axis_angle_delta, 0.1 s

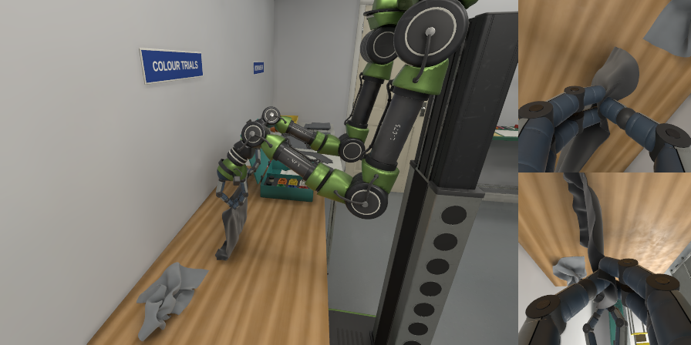R 526 -59 1099, -4 56 -83, -100 -8 -1, 0, tips 0 -2 144, 12 4 147, -12 5 147. L 528 157 1074, 4 -1 -100, 93 37 4, 0, tips 0 4 142, 12 -8 145, -12 -8 145. Base. Camera 290 879 1494, 19 -90 -38, -98 -20 0

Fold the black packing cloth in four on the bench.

right position: -0.2 -0.1 -0.2; rotation: 0.42 0.83 0.36 0.1; thumb: 0.0 1.9 -1.1; index: 0.0 -1.8 -0.9; middle: 0.0 -1.6 -0.8
left position: -0.3 0.1 -0.1; rotation: 0.82 0.57 0.02 0.2; thumb: 0.0 -1.1 -0.6; index: 0.0 1.1 -0.5; middle: 0.0 1.2 -0.5
base: 0.0 0.0 0.0
